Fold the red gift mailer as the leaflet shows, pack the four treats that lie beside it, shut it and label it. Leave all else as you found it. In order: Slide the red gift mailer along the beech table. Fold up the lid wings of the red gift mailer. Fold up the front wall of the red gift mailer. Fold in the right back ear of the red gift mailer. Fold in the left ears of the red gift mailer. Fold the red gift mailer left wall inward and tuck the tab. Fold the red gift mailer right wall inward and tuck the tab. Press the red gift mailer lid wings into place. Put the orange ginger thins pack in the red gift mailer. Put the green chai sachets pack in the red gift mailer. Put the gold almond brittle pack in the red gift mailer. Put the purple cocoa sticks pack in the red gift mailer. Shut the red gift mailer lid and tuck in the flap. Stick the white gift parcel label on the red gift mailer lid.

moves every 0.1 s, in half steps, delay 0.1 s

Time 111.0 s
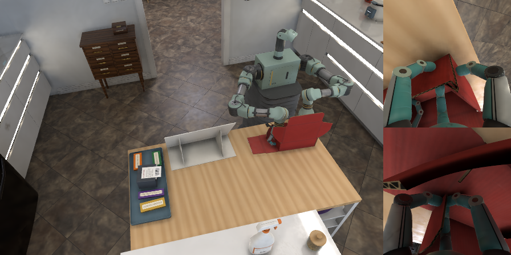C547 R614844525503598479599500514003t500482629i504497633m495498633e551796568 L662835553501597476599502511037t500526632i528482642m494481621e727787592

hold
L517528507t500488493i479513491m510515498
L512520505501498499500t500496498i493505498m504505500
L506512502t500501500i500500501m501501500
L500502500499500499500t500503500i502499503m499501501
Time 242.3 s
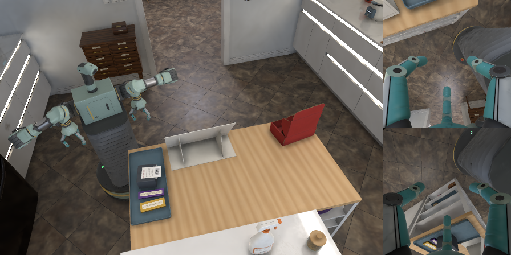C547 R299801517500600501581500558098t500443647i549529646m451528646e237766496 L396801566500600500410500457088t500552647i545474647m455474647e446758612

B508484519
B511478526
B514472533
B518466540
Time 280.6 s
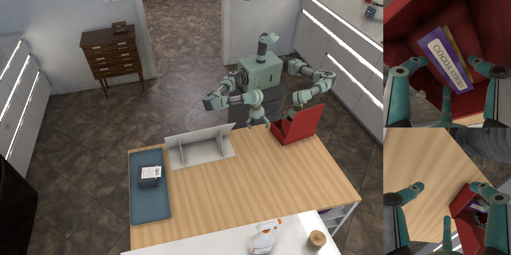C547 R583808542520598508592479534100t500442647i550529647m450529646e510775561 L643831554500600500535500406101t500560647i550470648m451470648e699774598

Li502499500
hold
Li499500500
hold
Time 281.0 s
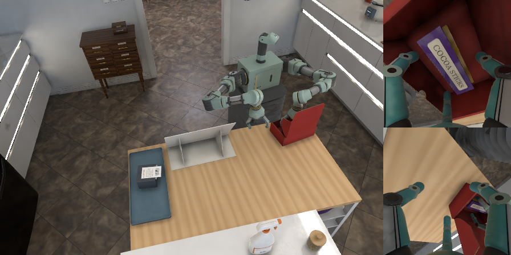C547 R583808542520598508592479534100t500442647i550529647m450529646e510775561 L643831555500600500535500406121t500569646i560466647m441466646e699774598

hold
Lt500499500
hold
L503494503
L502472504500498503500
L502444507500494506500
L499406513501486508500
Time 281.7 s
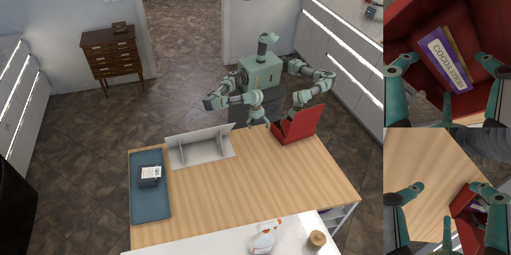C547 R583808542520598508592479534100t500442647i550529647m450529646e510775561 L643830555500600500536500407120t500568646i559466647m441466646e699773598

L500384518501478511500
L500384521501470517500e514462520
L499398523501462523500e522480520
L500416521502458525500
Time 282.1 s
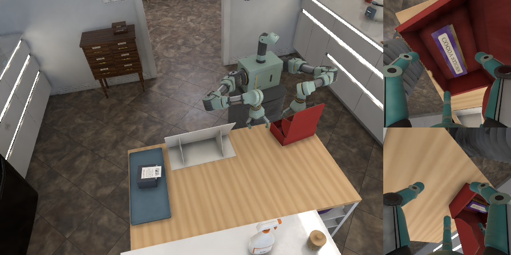C547 R583808542520598508592479534100t500442647i550529647m450529646e510775561 L643813557494600500545502411120t500568646i559466647m441466646e700765601

L501422520502456525500
L500424521502458525500
L500424521502458525500
L498426520502458525500
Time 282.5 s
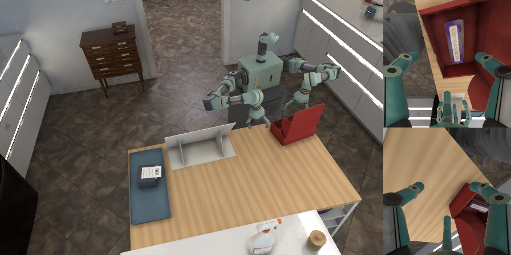C547 R583808542520598508592479534100t500442647i550529647m450529646e510775561 L642800559480598497565511425120t500568646i559466647m441466646e705764605

L501428517502456525500
L502430513502456525500
L505432507503456527500
R503498503 L504434501503458527500
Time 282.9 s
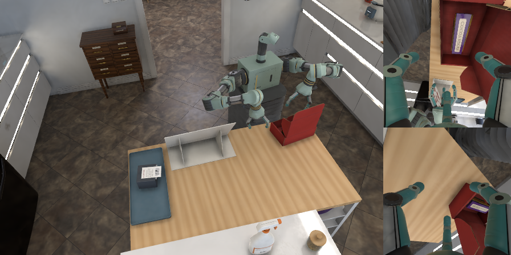C547 R583808542520598508592479534100t500442647i550529647m450529646e510775561 L642788562468594491579522443120t500568646i559466647m441466646e709763608

R509498502 L507436495502458525500
R525500498 L508436494502458525500
R542502495 L508436494502456525500
R555504492 L509436492500456527500
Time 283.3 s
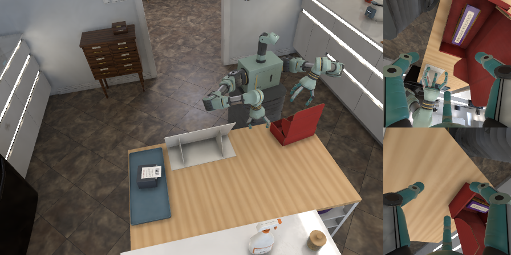C547 R584808542520598508592479534100t500442647i550529647m450529646e511775561 L642777561457589483586535464120t500568646i559466647m441466646e711763610

R562506490 L509438492500456527500
R563506492 L509438492502456525500
R563508492 L507438493502458525500
R560510492 L509440487502458525500
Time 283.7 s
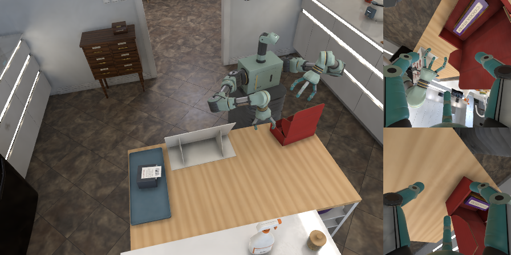C547 R593810540520598508592479534100t500442647i550529647m450529646e519775557 L643767559450582472587548486120t500568646i559466647m441466646e713763612

R556514494 L510444480502458525500
R548522497 L515450465502456525500
R538530502 L518456455502456525500
R529536507 L521460443500456524500
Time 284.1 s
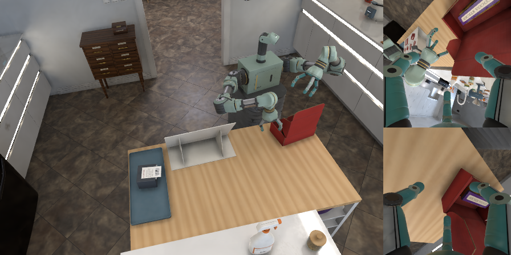C547 R603812538519598508592479534100t500442647i550529647m450529646e527776553 L645758555447575460579560508120t500568646i559466647m441466646e714761613

R522538509 L523464438500458524500
R515536508 L527468427500460524500
R509532505 L532472419500464521500
R503526503 L535484409501474514500
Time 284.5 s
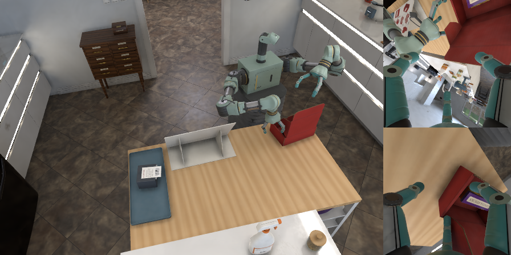C547 R607819539520598508592479534100t500442647i550529647m450529646e530780552 L649751544448568448566570526120t500568646i559466647m441466646e712761612

R500524503 L535494406499486507500
R496522502 L532516416
R496522502 L527534430
R496524502 L517558459
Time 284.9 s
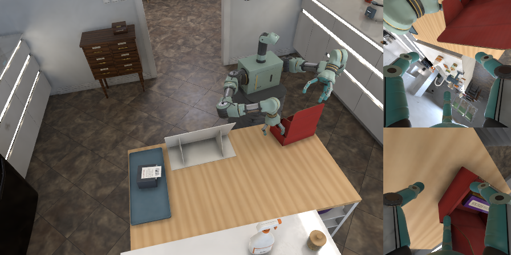C547 R608823539520598508592479534100t500442647i550529647m450529646e530783552 L655750528450565442558574533120t500568646i559466647m441466646e707760608

R496530502499502501500 L507568483
R496530502m500498501 L503556497
Ri500496501
R500528503498500506500i500495502m500495502
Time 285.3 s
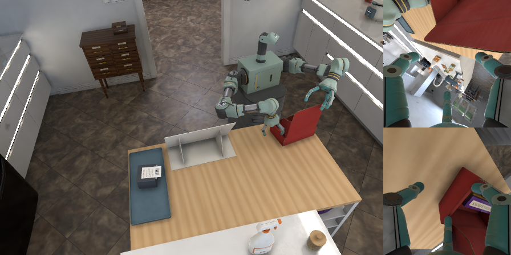C547 R607823539522597508591476533102t500442647i550533645m449532646e528784552 L657760523450564442558574533120t500568646i559466647m441466646e708767606

Ri500494502
Ri500493502m500494501
Ri500492502m500493501
Ri500491502
Rm500492502
Ri500490503 L499500499
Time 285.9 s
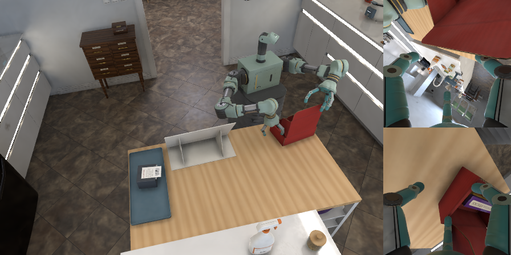C547 R607823539523597508591475533102t500442647i550532645m450532646e528785552 L657761523450564442558575533120t500568646i559466647m441466646e709769606

Rm500492502
Ri500490503m500492501
hold
Ri500489502m500491500
Ri500489502
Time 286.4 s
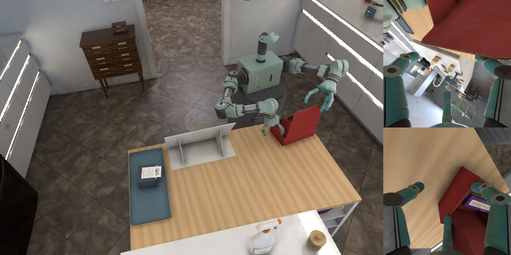C547 R607823539523597508591475533101t500442647i550531646m450530647e528785552 L657762523450564442558575533120t500568646i559466647m441466646e708769606

hold
Ri500488502 L493500517e501510496
L477502547503504500500e515516508
Rm501495501 L461504575506506502500e522520511
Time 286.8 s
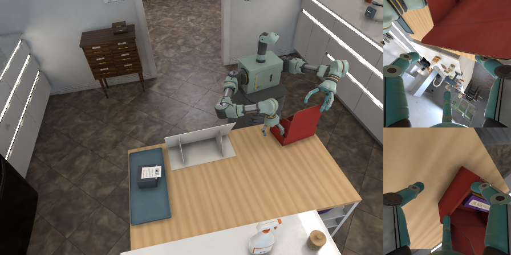C547 R607823539523597509591475533101t500442647i551531647m449527646e528785552 L657762523450564442558575533120t500568646i559466647m441466646e709769606

L453506589509510502500
Ri499488501m501496501 L449512594510512504500
Ri499487501 L451520592512512505500
Rm501497501 L448530590512512505500t500500501
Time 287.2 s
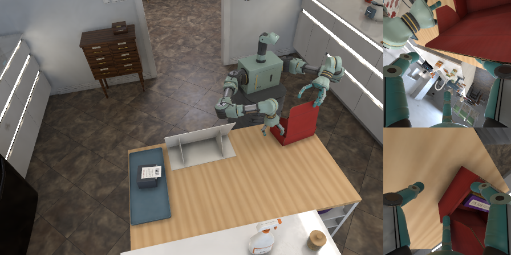C547 R607823539523597509591475533100t500442647i551530647m449527646e528785552 L650763536447566446559574533120t500568646i559466647m441466646e712772608

L450538587512512505500
L450546584513512503500
Rm501498502 L451550580513514503500
Ri499487501 L454560574513514503500
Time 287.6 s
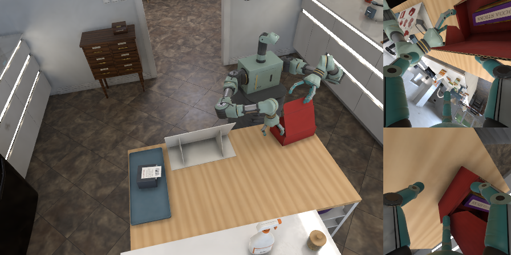C547 R607823539523597509591475532100t500442647i551530646m449527646e528785552 L641769551442567454559573534120t500568647i559466647m441466646e715777609

Ri499487501m501499502 L456568568512512505500
L460578561512512505500
L461584553512512505500
Rm502499501 L465588546512512505500t500501499
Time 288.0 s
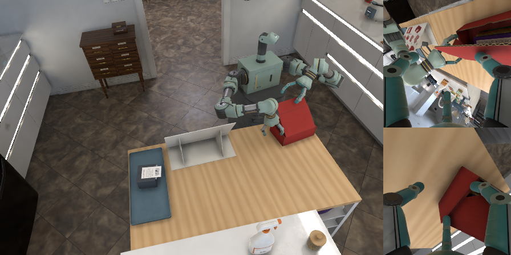C547 R607823539523597508591475532100t500442647i551528646m449528647e528785552 L634779563438569463560572534120t500568647i559466647m441466646e716786608

Ri498489502 L466592542512512505500
L470596534510512504500
Ri497490502 L476600527509510502500
Rm502499500 L482594524506506502500
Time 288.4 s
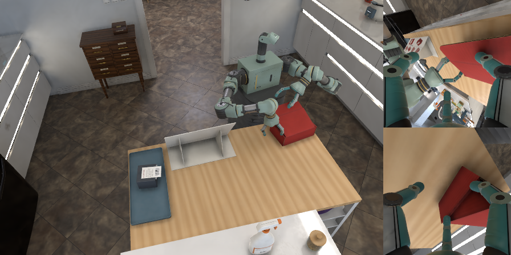C547 R607823539523597508591475532100t500442647i552528647m450529647e528785552 L628795571434569471560572535120t500568646i559466647m441466646e716798608

Ri496490501 L486580528504504501500
L489556525
Ri496491501 L495532517
hold
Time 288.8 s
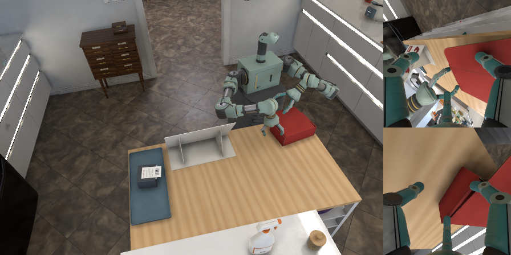C547 R607823539523597509591475532101t500442647i552528646m449529646e528785552 L625809575433570475561571535120t500568646i559466647m441466646e717809610

hold
Ri495491502 L499500501t500502500
Ri495492502 Lt500503500
L499502501
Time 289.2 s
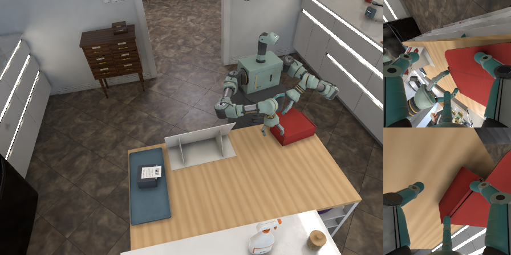C547 R607823539523597509591475533101t500442647i551528646m449529646e528785552 L625810576433570476561571535119t500566646i559466647m441466646e717810611

L499518501
Ri494492502m503498501 L499538501t500503500
L499552501t500504500
L499558501
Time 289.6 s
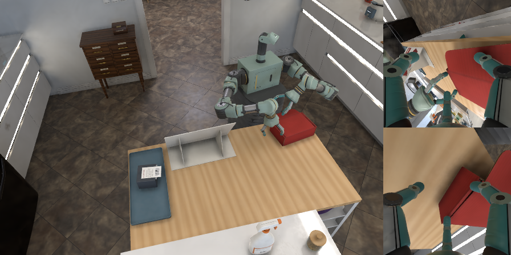C547 R607823539523597509591475533101t500442647i551528646m449529646e528785552 L625814576433570476562571535119t500566647i559466647m441466646e717812611

L500558500
Ri494492502m504498501 L501550499500500503500t500506499
L505522491t500506499
Ri494493502 L509492481499500504500t500505499
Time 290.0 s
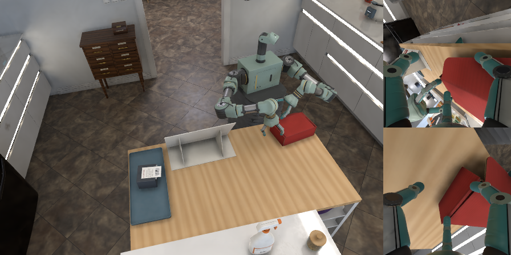C547 R607823539523597509591475533101t500442647i551528646m449529646e528785552 L624822577433570476561571535120t500568647i559466647m441466646e717819614

L511468472499500501500
L512456468499500499500
Ri494493502m505497502 L509452465498500493500
L508454464501500487500t500498500
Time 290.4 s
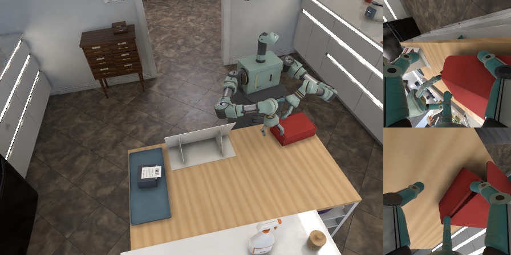C547 R607824539523597509591475533101t500442647i551529646m449530646e528785552 L626818573432570477561571536123t500573646i559466647m441466646e717817614

Ri494493502 L506456460502500480500
L503460457504500474500t500497501
L501470453504498469500t500497501
Rm506497501 L501480450505496464500t500497501
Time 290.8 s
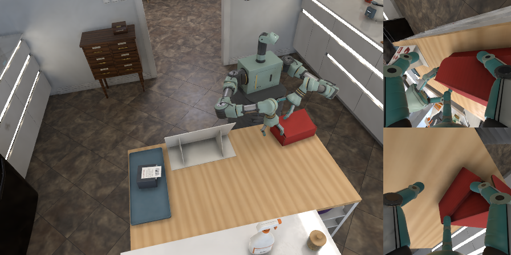C547 R607823539523597508591475533101t500442647i551529647m449529647e528785552 L626812567440577478568563538122t500571646i559466647m441466646e715806608

Ri493493502 L501494453503496463500t500496500
L500504457505498464500t500496500
L497512470505498467500
L495514482507500471500t500496501
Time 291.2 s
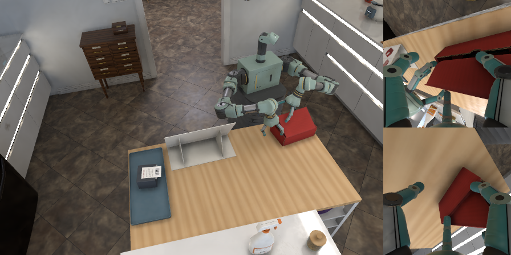C547 R607823539523597508591475533101t500442647i551529647m449530647e528785552 L627812560458589480578546542121t500569646i559466647m441466646e708792602

L491516492507500471500
L490518496508502473500
Rm506496500 L490518499510502471500m501500501
L492520501510502471500
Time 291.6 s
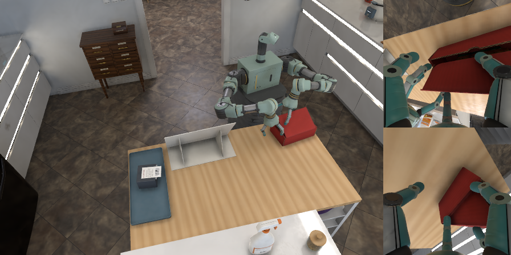C547 R607823539523597508591475533101t500442647i551529647m449529647e528785552 L626815559473595484584531544121t500567647i559466647m439465646e701783598

L491516508508502475500
L490516515507502480500t500499500m503501501
Ri492493501m507496501 L487510526
L485510535m505501502
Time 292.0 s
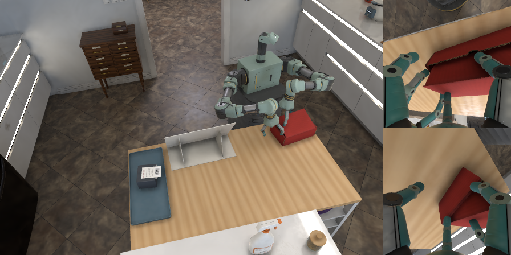C547 R607824539523597509591475533101t500442647i551529647m449529646e528785552 L625817560486598488587518545121t500566647i559466647m438466646e695778595

L487516536t500500499
Rm508496501 L489526533t500501500m507501502
L494536522t500502500m507501501
Rm508495501 L498540514
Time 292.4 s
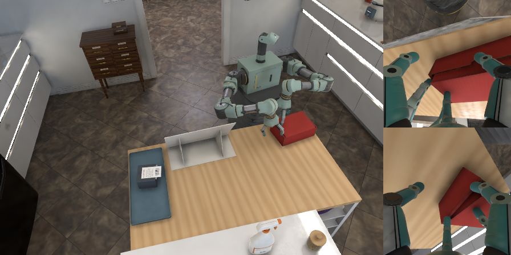C547 R607824539523597508591475533101t500442647i551529646m449530646e528785552 L622820565487599489588516544120t500567647i559466647m440465647e694778595

L499530507
hold
Ri494495502 Lm503502501
L501506501
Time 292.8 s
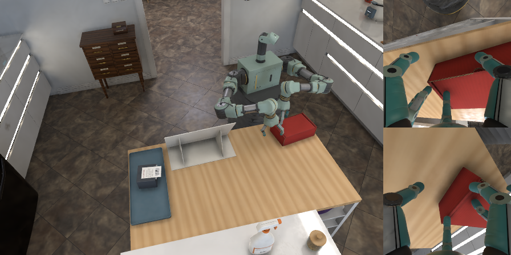C547 R607824539523597508591475533099t500442647i549528646m449529646e528785552 L622824566487598488588517544120t500568647i559466647m442465647e694782594

Ri495496502m508495502 Lm503503501
hold
R503520503t500508500i490495501m510494501 L501496501504500501500t500492500i493504500m508506500
R504508504t500512500i489494500m511493500 L503478505503500505500t500488500i490506500m510507500
R506494505t500511500m511494500 L503452508502500510500i490506500
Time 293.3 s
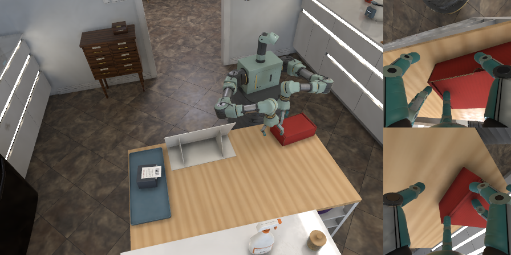C547 R606824539523597508591475533097t500446647i549528647m450529646e528785552 L622824566487598488588517544114t500564647i556468647m443466646e694782594

R507482507t500507500i489495500m511494500 L502424510499500510500t500494500i490506500m511507500
R501464508t500509500i489495500m511494501 L513406519498508509500t500496500i490506500m510506500
R489444504t500511500i489494500m510494500 L531398535496524504500t500496500i490506500m510506500
R473432503t500512500i490494500m510494500 L557414553497546500500t500494500i490506500m510506500
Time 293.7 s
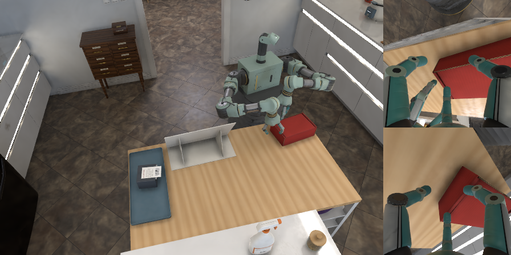C547 R607821539520598507592478533070t500458647i537522647m461523647e530783552 L623813568482598488588522543087t500555647i543475647m457475646e696777596

R464432508499500504500t500512500i490494500m510494500 L581442571497566495500t500492500i490506500m510506500
R456440523498498506500t500506500i496497500m510494500 L597472583496580489500t500491500i490506500m510506500e585480561
R451452540496496510500t500505500i496497500m504497500 L605486590495586488500t500489500i490506500m510506500
R447464554495494512500i497498500m504497500 L609492591496588486500t500488500i489506500m510506500
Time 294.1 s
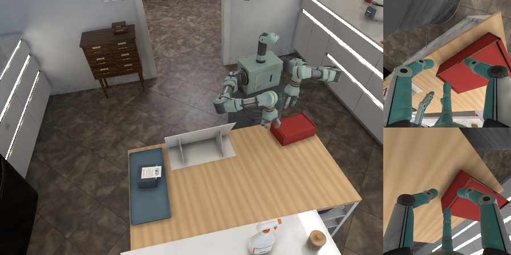C547 R601810540518598506592481534046t500470647i527516647m473516647e527775554 L636804579481598493598519507063t500545647i532482647m468482647e707769604

R446472564495494512500t500505499i495497499m504498499 L610492589496588486500t500488500i489506500m510506500
R445476569495494512500t500500499i498499500m502499500 L613492586498588485500t500487500i489506500m510506500
R445478569495494512500t500499500 L616492581498588485500t500487500i495503500m504503500
R446478567495494514500 L620492576498590485500t500487500i496503500m505503500
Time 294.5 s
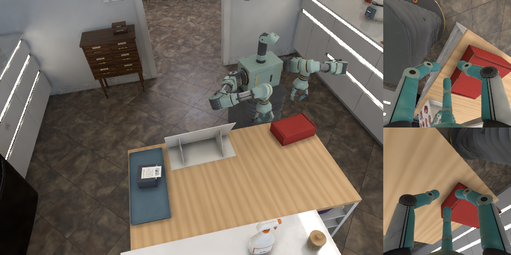C547 R592806550512599504592488538038t500473646i524513646m476514646e520771557 L654802594487599498590511458035t500530647i519489647m480488647e721767618

R446480567495494514500 L622494573496590483500t500496498i494503498m506503498
R446478567495494514500 L624494572495590485500t500490495i483509492m517510492
R446480567497494513500 L624494572495588485500t500495498i495502498m504502498
R454482555496494510500 L600494562498574487500t500490497i492505495m508505495
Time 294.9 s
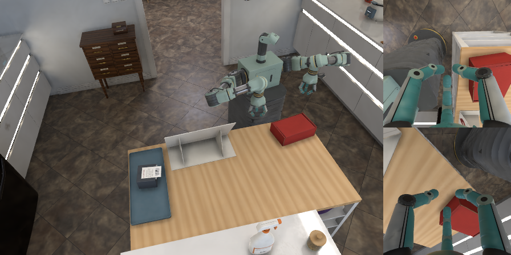C547 R582803561504600501591496541040t500472647i524513647m475514647e514767561 L675802606495600500559503419011t500518644i509494643m490494643e734763638

R471488536 L562496539499548492500t500504503i509495504m492495504
L525498517t500504503i508496504m493496504
hold
hold
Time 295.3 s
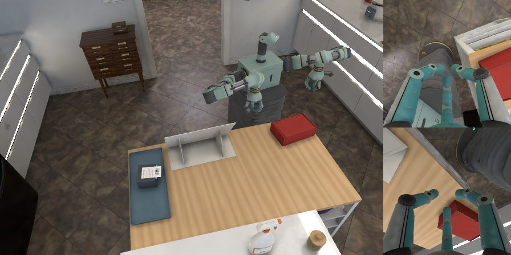C547 R577801567500600499590500543040t500472647i524513647m475514647e511765564 L686801612499600500535500406019t500519646i514492646m485492646e739763652

hold
hold
hold
L499496504
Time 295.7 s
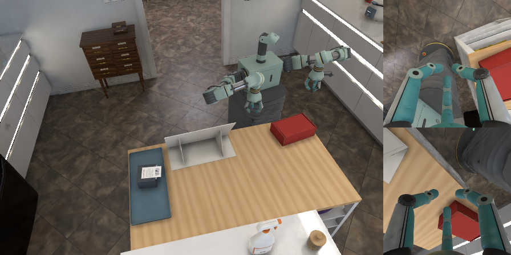C547 R577801567500600500590500543040t500472647i524513647m475514647e511765564 L686801612500600500535500406022t500519647i516491647m484491646e739763652

R497498503 L497496503
hold
L497498503
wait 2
B500499500
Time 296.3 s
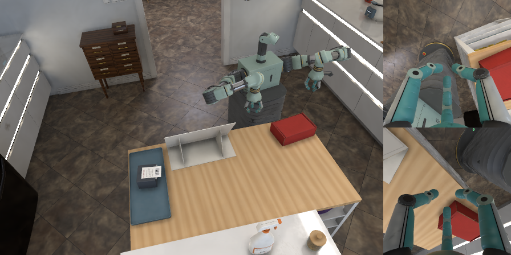C547 R577801567500600500590500543040t500472647i524513647m475514647e511765564 L685801612500600500535500406022t500519647i516491647m484491646e739762652

B499496500
B498492500
B497487501
B496482501
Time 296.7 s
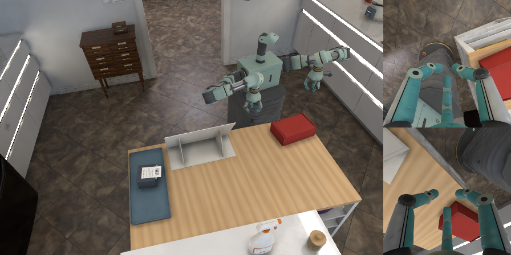C547 R576801567500600500590500543040t500472647i524513647m475514647e509765564 L684801612499600500535500406022t500519647i516491647m484491646e738762652

B495478501
B494474501
B493469501
B492465501
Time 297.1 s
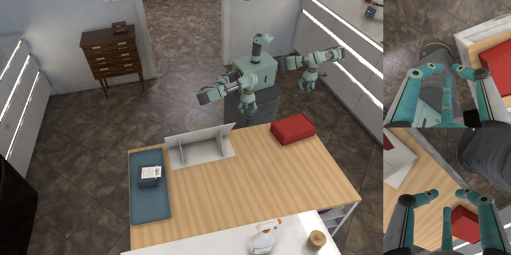C547 R566801565500600500590500543040t500472647i524513647m475514647e501765562 L674801611500600500535500406022t500519647i516491647m484491646e729762651

B491461502
B491457502
B490453502
R497500500 B489450502
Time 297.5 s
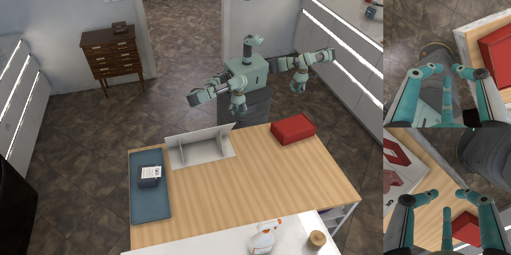C547 R550801563500600500590500544040t500472647i524513647m475514647e486765559 L658801609500600500536500407022t500519647i516491647m484491646e713762650

B488446502
B487443502
B486440503
B486437503
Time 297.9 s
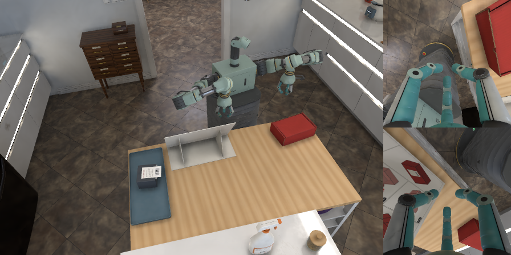C547 R528801559500600500590500544040t500472647i524513647m475514647e464765556 L635801606500600500536500407022t500519647i516491647m484491646e691762647

B485434503
B485432503
B484430503
B484428503
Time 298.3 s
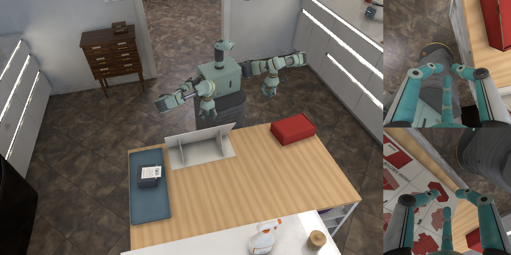C547 R501801555500600500589500545040t500472647i524513647m475514647e438765551 L608801603500600500537500407022t500519647i516491647m484491646e664763645

B483426503
B483425503
B483424503
B483423503
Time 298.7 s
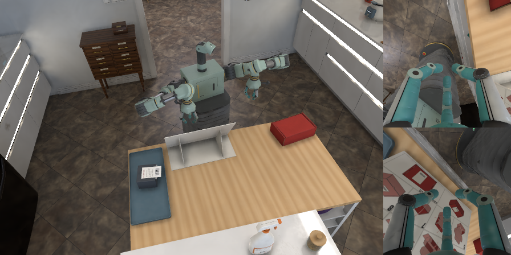C547 R471801549500600500589500546040t500472647i524513647m475514647e409765545 L577801599500600500538500407022t500519647i516491647m484491646e634762641

B483422503
B482422503
B482422503
B482422503
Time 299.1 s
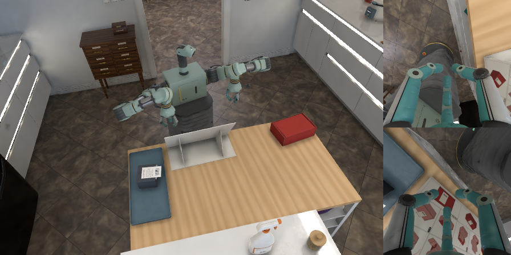C547 R439801544500600500588500547040t500472647i524513647m475514647e377765539 L546801593500600500539500408022t500519647i516491647m484491646e602762636

B483422504
B483423504
B483424503
B483425503
